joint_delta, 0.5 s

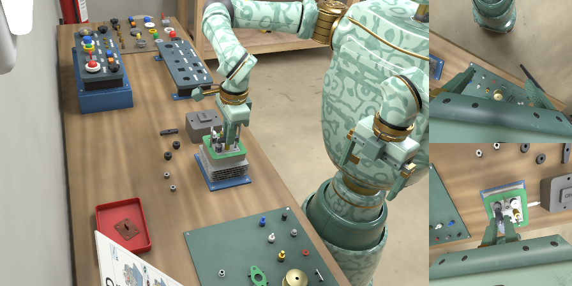R joints 100 43 -92 110 -124 109 49, 456 -182 133, -1 -1 -100, -30 -95 1, 15. L joints 131 39 -110 132 136 -89 112, 340 138 198, 0 -1 -100, 0 100 -1, 110. Torso joints 320. Base. Camera 958 368 740, -49 -59 -65, -80 60 6

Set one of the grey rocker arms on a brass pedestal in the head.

R498497499496498498498485 L500500500499500500500500 B500500500
